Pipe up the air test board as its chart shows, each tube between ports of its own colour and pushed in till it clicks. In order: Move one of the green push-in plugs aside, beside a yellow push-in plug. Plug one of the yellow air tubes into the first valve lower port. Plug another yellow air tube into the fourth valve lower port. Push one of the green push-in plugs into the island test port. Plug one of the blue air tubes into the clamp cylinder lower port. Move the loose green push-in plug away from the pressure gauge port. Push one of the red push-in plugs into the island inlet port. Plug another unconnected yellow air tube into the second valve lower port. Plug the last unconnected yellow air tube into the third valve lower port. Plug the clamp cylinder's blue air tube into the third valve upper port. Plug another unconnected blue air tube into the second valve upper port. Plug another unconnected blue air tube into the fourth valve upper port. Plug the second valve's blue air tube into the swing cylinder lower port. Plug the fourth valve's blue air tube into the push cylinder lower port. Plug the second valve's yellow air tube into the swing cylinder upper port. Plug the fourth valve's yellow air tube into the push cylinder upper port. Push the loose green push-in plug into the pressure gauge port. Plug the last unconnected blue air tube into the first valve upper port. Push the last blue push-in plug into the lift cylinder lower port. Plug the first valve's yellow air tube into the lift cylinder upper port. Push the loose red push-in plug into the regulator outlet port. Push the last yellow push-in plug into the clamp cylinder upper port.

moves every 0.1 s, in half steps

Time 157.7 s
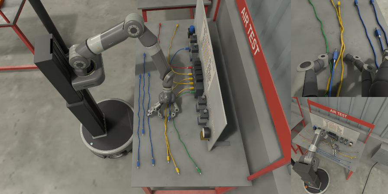C560 R505834410495575434400500507040t500466675i530625657m500529678r470629653e465696477

R502502500t500495502r500507491
R502492500t500496502r500506491
R502484500r500501499
Rt500501501r500497503
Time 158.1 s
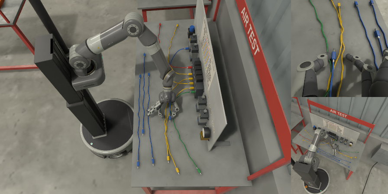C560 R505832410496575434400500507044t500462677i530625657m500529678r470630652e464694477

R500494500t500505499r500496504
hold
Rt500504499
Rr500502498
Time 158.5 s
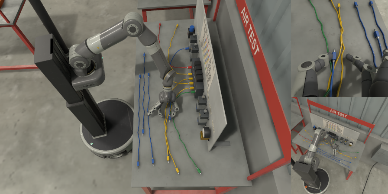C560 R505831410495575434400500507039t500467676i530625657m500529678r470624658e464694477

Rr500502498
Rt500501500
Rr500501499
Rt500509500m500491500
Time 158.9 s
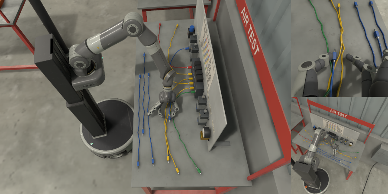C560 R505831410495575434400500507038t500468676i530625657m500529678r470623659e464694477

Rt500504499i500499501m500494499r500501499
Rt500514496i500495504m500479493r500499501
Rt500525490i500493506m500464483r500496504
Rt500530487i500492506m500460478r500492506
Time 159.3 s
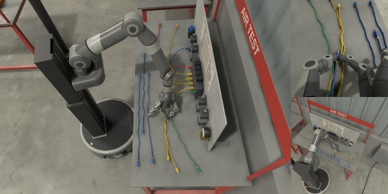C560 R505831410495575434400500507000t500485671i530619661m500503669r470619662e464694477

Rt500522490i500492506m500475486r500491507
Rt500492504i500507495m500518509r500507494
Ri500508494
R498502500t500492504i500507494m500517508
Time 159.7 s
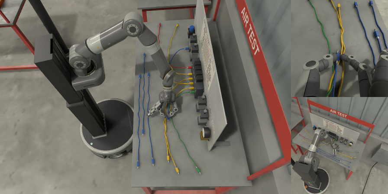C560 R505831410495575434400500507012t500480674i530622659m500516677r470623659e464694477

hold
R500504500i500504496m500502501
R500506500i500503497
R500508500
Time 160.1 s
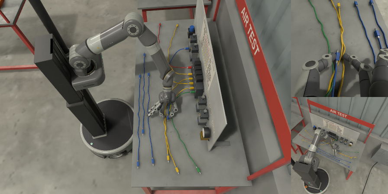C560 R505832410495575434400500507020t500478676i530620661m500520678r470624657e464694477

R500510500t500501501m500499500
R500512500t500501500i500503497
R500512500
R500510500i500503497
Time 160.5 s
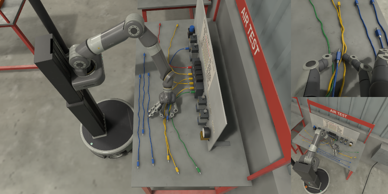C560 R505834410495575434400499507019t500478676i530619662m500520678r470625656e465696477

Rt500501500i500503497
Ri500503497
Ri500503497
Ri500508493m500499500
Rm500495500
hold
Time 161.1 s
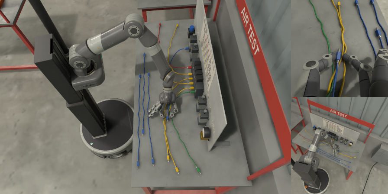C560 R505834410495575434400499507018t500478676i530620661m500520678r470625656e465696477

Rm500494500
Rt500506498i500503497m500493497r500499501
Rt500516494i500499500m500478490r500496504
Rt500526488i500496503m500464480r500493506
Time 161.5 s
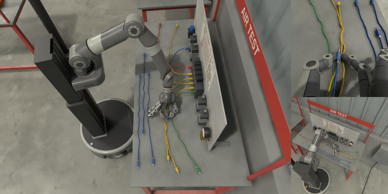C560 R505834410495575434400499507013t500479676i530621660m500516678r470626656e465696477

Rt500530484i500494505m500457473r500491508
Rt500528485i500495504
Ri500496503m500458474
Ri500496503r500490508
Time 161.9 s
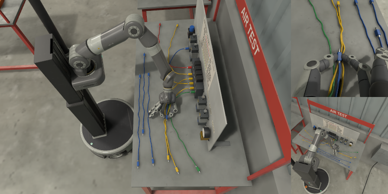C560 R505834410494575435400498507007t500484674i530612667m500514677r470622659e465696476

Rr500490508
Ri500497502r500490507
hold
Rr500492506
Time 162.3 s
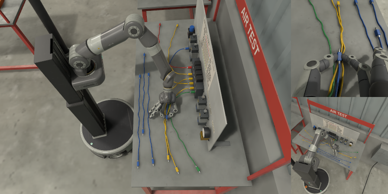C560 R505834410494575435400498507007t500484674i530608670m500514677r470620661e465696476

Ri500503498r500499501
Ri500509493r500509492
Rt500527487i500509493r500513488
Ri500507495r500513487
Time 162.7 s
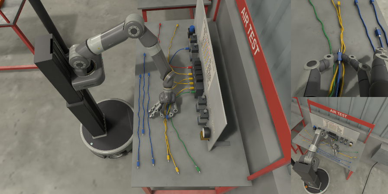C560 R505834410495575434400499507007t500484674i530612667m500515677r470627655e465696477

Ri500507495r500502498
Ri500507495r500496504
Ri500507494r500493507
Ri500507494
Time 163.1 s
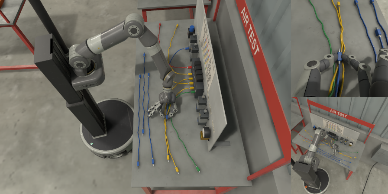C560 R505834410495575434400499507007t500484674i530620661m500515677r470629652e465696477

hold
hold
hold
hold
Rt500492502m500494497r500495504
